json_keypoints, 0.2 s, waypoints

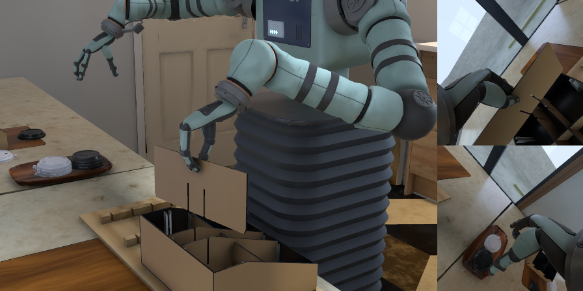R 442 -344 277, 0 0 -100, 100 0 0, 81, tips 13 -10 103, 18 89 104, 3 90 105. L 510 317 235, 11 6 -99, -99 5 -11, 0, tips 14 -34 104, 17 -45 105, 3 -42 105. Base. Camera 954 1116 556, -50 -81 -30, -85 52 0
{"right": {"points": [442.7, -344.2, 397.1, 392.1, -344.0, 277.2, 492.7, -344.0, 276.9], "thumb": [12.6, -10.4, 103.3], "index": [17.8, 89.0, 104.3], "middle": [3.4, 89.6, 105.3]}, "left": {"points": [496.6, 310.2, 354.2, 500.4, 318.0, 234.1, 520.3, 316.9, 236.3], "thumb": [14.3, -33.7, 104.3], "index": [17.1, -44.8, 104.8], "middle": [3.2, -42.3, 105.2]}, "base": [0.0, 0.0, 0.000]}

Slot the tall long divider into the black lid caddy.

{"right": {"points": [442.5, -344.1, 397.1, 392.0, -344.0, 277.2, 492.6, -344.0, 277.0], "thumb": [12.6, -10.3, 103.3]}, "left": {"points": [495.1, 318.1, 342.6, 499.6, 326.1, 222.5, 519.4, 325.0, 224.9], "thumb": [15.4, -51.0, 96.9], "index": [16.4, -34.9, 100.3], "middle": [3.8, -36.0, 101.8]}, "base": [0.2, -0.2, 0.000]}
